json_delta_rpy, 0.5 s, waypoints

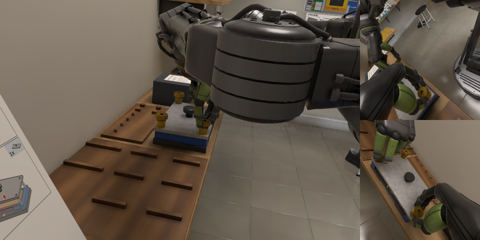R 388 -146 72, -2 1 -100, 91 42 -2, 20, tips 14 27 124, 24 62 125, 6 63 124, -10 42 56, -22 42 51. L 389 36 77, -1 0 -100, 39 92 0, 20, tips 15 -27 124, 24 -63 125, 6 -62 125, -10 -42 56, -22 -42 51. Base. Camera 330 717 327, 15 -92 -35, -98 -20 10

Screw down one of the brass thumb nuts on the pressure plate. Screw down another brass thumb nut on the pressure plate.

{"right": {"position": {"x": 2.0, "y": 0.8, "z": 0.2}, "rotation": {"roll": -0.4, "pitch": -0.2, "yaw": 0.6}, "grip": 0.33, "thumb": {"thumb_x": 0.8, "thumb_y": -5.0, "thumb_z": -0.6}, "index": {"index_x": 0.0, "index_y": 7.4, "index_z": 0.0}, "middle": {"middle_x": 0.1, "middle_y": 6.3, "middle_z": 0.1}, "ring": {"ring_x": 0.0, "ring_y": -1.0, "ring_z": 1.5}, "little": {"little_x": 0.7, "little_y": -0.8, "little_z": 0.6}}, "left": {"position": {"x": -0.9, "y": -0.2, "z": 0.4}, "rotation": {"roll": 0.0, "pitch": 0.1, "yaw": 0.7}, "grip": 0.32, "thumb": {"thumb_x": 0.0, "thumb_y": 5.9, "thumb_z": 0.3}, "index": {"index_x": 0.0, "index_y": -5.0, "index_z": 0.2}, "middle": {"middle_x": 0.0, "middle_y": -4.7, "middle_z": 0.1}, "ring": {"ring_x": 0.5, "ring_y": 1.2, "ring_z": 1.0}, "little": {"little_x": 0.4, "little_y": 0.0, "little_z": -0.1}}, "base": {"forward": -0.2, "left": 0.2, "turn_left": 0.0}}
